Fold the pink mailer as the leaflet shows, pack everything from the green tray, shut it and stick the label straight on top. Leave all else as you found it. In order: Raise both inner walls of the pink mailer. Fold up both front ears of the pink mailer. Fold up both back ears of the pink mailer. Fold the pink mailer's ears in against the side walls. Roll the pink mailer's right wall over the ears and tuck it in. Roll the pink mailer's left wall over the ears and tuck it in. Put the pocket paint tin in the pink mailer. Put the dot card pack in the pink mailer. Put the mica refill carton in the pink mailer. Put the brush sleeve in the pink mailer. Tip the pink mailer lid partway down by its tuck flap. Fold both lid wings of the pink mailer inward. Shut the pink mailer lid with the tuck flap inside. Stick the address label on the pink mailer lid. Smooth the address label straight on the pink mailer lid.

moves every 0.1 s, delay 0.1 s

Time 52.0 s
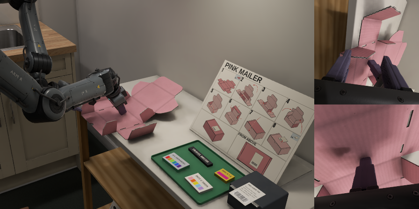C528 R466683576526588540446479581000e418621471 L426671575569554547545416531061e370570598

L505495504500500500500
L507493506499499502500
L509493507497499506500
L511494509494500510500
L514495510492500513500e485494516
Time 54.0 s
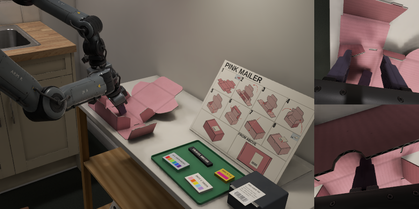C528 R467680576525589539446480582000e418620473 L447668589517598511581480555058e372565597

R523462496496500498500
R526469484492499497500
R529476475490499496500
R533481471489500496500e519485499
R535487472490500497500
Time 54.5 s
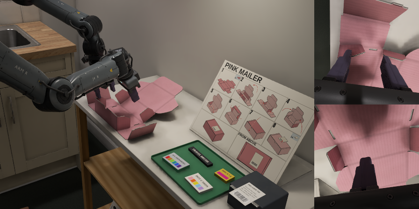C528 R481664570530591528444493583000e424615475 L447668589517598511581480555059e372565597

R535499479494500499500
R530512484497500501500
R517512490
hold
R498502499
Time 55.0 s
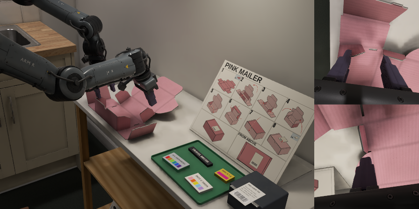C528 R497665562531593521444500583000e432607476 L447668589517598511581480555059e372565597

hold
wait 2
R497502499
R496503498
hold
hold
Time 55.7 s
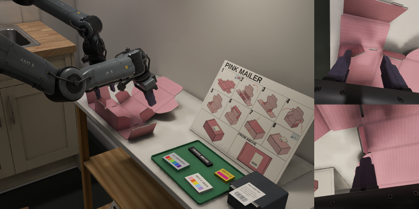C528 R496665562531593521444500583000e432607476 L447668589517598511581480555059e372565597

R498503499
R496506497
R494509495
R494509495500501500500
R494507495
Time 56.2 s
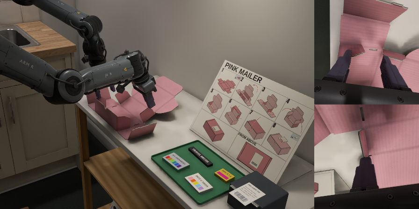C528 R495667561532593521445500583000e431609475 L447668589517598511581480555059e372565597

R491506494499500502500
R487505491498500503500
R482505488497500504500
R479506486497500505500
R477508485497500504500
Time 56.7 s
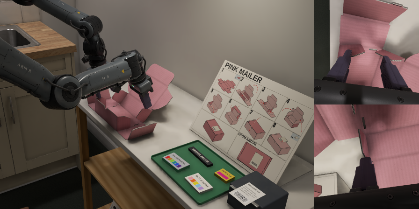C528 R490666558528594519445500583000e428613473 L447668589517598511581480555059e372565597

R478510485
R481512487501500497500
R484512489505500491500
R484514489507500489500
R485515491506500489500
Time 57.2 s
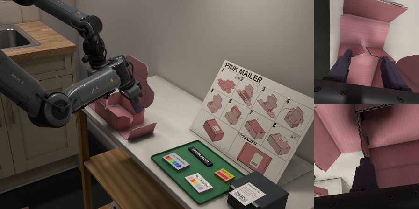C528 R482669553535591523445500583000e424621463 L447668589517598511581480555059e372565597

R490513493504500494500
R494511496
hold
hold
R498507498 L494513498498500504500
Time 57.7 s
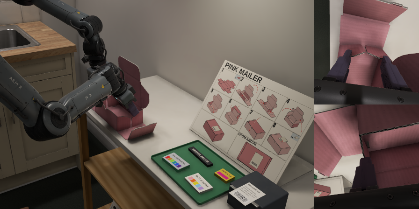C528 R480670551543586529445499583000e425623452 L447668589517598511581480555059e372565597

R500505499 L495514498495500509500
L495515498495501510500
R499505499499500500500 L495515498495501509500
R499506499 L494513498497500506500
hold
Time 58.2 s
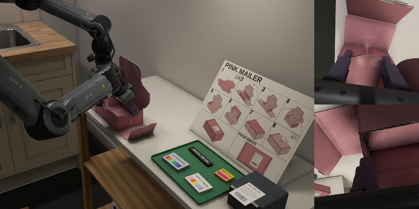C528 R480670551543586528445500583000e425623452 L447669589502600501582497557059e378567589

hold
hold
R499505499 L494511497
R500505500 L492511496
hold
L494513497500500501500
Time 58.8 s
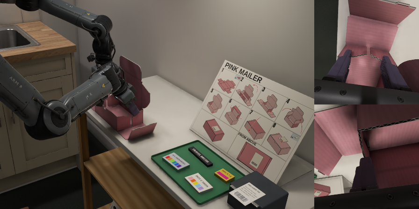C528 R480670552542586528445500583000e425623453 L446669588501600501582498557059e379567588

R499505498 L494515498
R498503496 L494516497500501501500
R494495488500500501500 L493515497500501501500
R491486477499500502500e491507488 L493515497
R504482472498500502500e492505492
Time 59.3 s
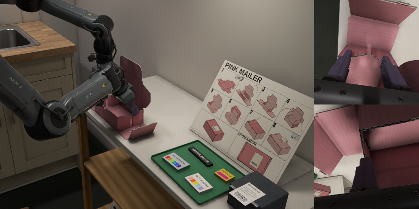C528 R480669550542586528445500583000e424624452 L446669588499600499582501557059e380568586

R521484471498500502500e496503500
R527490469498500503500
R525497466497500505500
R522504464496500506500
R520510466496500506500
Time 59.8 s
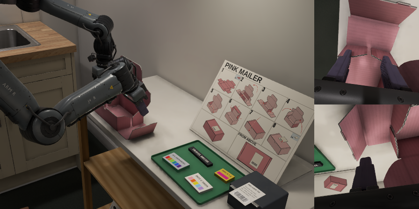C528 R490662534537590525444500583000e421626451 L446669588499600499582501557059e380568586

R512523476497500504500
R504535487498500502500
R498542496
R496541502
R495526501
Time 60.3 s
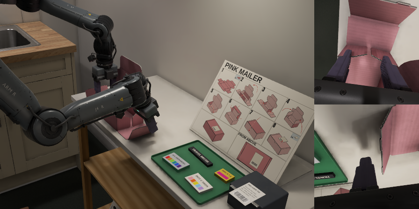C528 R497675525531593520444501583000e424624447 L446669588499600499582501557059e380568586

R496509499
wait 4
R497501498
hold
hold
R486505517
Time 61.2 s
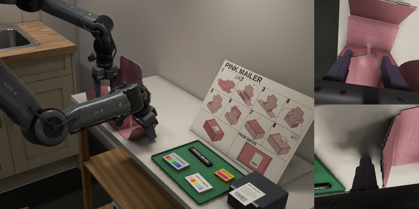C528 R497682526532593521444501583000e425624446 L446669588499600499582501557059e380568586

R477507534
R481505527499500500500
R492501508500500500500
R495494501507500503500
R495487501514500506500
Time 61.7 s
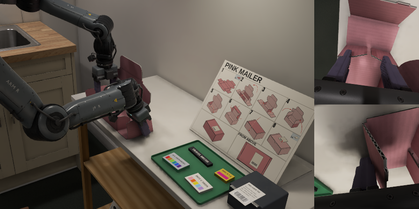C528 R491682535531593521445500583000e424624451 L446669588499600500582501557059e380568586

R494483503517500507500e488507499
R492481505517500506511
R490481508514501503500
R489483511512502500534
R486485516513502498500
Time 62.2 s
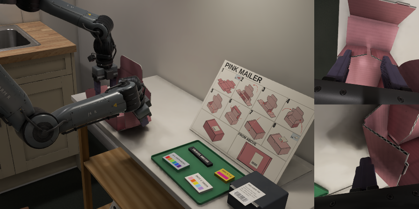C528 R488671539524585547447471580000e416628450 L446669588499600500582501557059e380568586

R484488518515503497540
R485493515516504497536
R488496510514504497518
R487497515506504493500
R483498522498503489500
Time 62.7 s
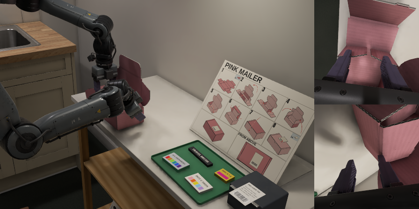C528 R483666546532571563451456575044e408633446 L446669589499600500582501557059e380568586

R482501520497501492500
hold
R497502497499500500500
hold
hold
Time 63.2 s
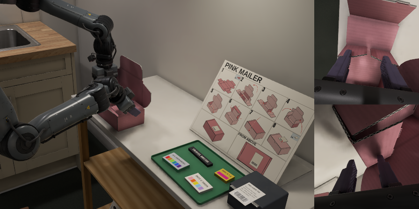C528 R479666552540569560448463577042e406634444 L446669588499600500582501557059e380568586

hold
R497507503496499497500
R497512508491498495500
R497513506488498493500
R496511503487499492494
R496512500487500492500
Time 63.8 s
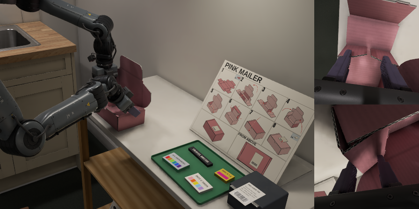C528 R478669555545572552444478580043e412631446 L446669588499600500582501557059e380568586

R498513498488500493491
R500517497488500497500
R500519499489500501500
R500518499493500502497
R499514497497500501486
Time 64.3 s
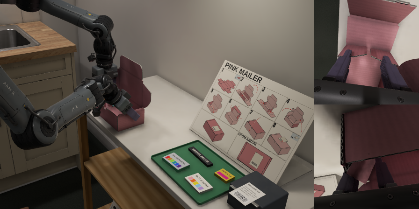C528 R479677555551578536443499582032e417628451 L446669588499600500582501557059e380568586

R499510495
R498508495500500501490
R499506494500500501490
R499504494
hold
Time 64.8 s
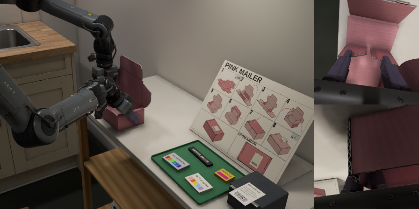C528 R480679554550579536442499582017e417628450 L446669588499600500582501557059e380568586

R498504495
R498508495499501500495
R498513495
R497518495
R496522495
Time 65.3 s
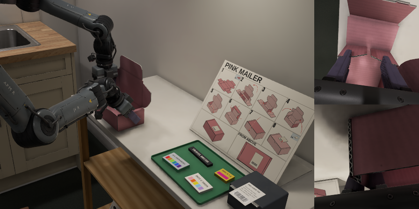C528 R480679554550579536443499582015e417628450 L446669588499600500582501557059e380568586

R495524495
R494526495
hold
hold
R495522495
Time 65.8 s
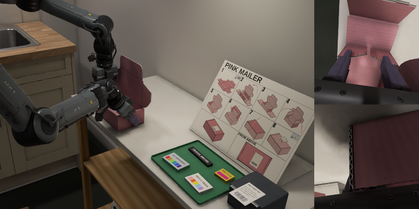C528 R480682554549580534443500582014e416628452 L446669588499600500582501557059e380568586

hold
R495521495 L492512496500499500500
R496518496 L490499498500492498500
R497514496 L487485500499485496487e484487530
L488482506499482495500
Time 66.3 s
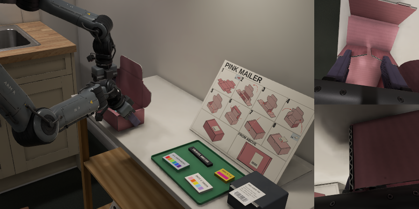C528 R480682553549580534443500582014e416628452 L445669588500600500580500561060e378568589

L490488512499482495475
L489496514498481495500
L489498516498481495464
L489499516499482495500
L490499515499482495476
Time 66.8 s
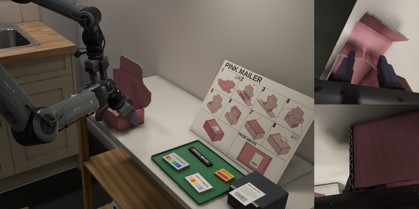C528 R480682553548581534443500582014e416628452 L439662596512599500550494586030e363565606

L490500516499482496500
L491500517499482496497
L492501518499482495500
L492502519498482495500
L493503519498482495500e485502510
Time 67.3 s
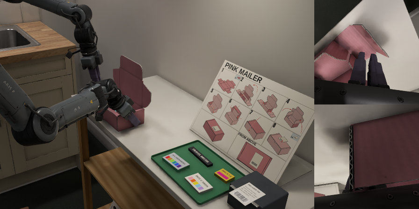C528 R480682553548581534443500582014e416628452 L436662604519598504520492598011e354567612

L494504519499481495496
L494505519499481495500
L494506519499482495495
L495509517499482496500
L498513513499482495500
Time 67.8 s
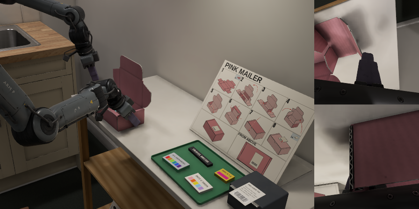C528 R480682553548581534443500582014e416628452 L433663615526596510484494599000e346569616

L499523506499482495500
L500532500499482495500
L501537496499482495500
L503536492499483495500e508521488
L512525477500489497500
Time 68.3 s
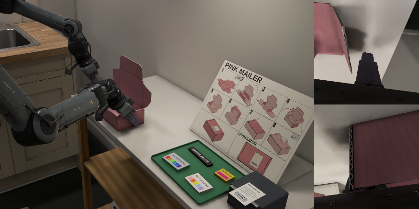C528 R480682553548581534443500582014e416628452 L433676619530594518451499587000e345580614

L520513465
L515505473501500501500
L503501490
L499494496494501496500
L499486496488501490500
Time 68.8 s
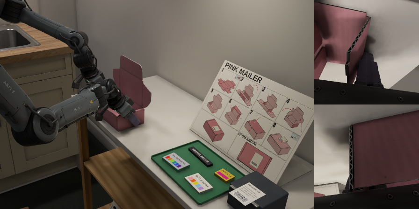C528 R480682553548581534443500582014e416628452 L440683609530593523442499582000e353585606

L500482494486500487500
L501480491488499487511
L504479488491499488500e478496513
L506481485494499489534
L509485481496498488500
